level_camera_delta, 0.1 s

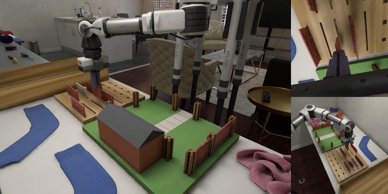R -203 292 712, -1 100 -1, 73 1 68, 3. Base. Camera 406, 0 43 90, 100 0 0

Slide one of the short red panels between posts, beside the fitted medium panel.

R526466470500500500497 B500500500
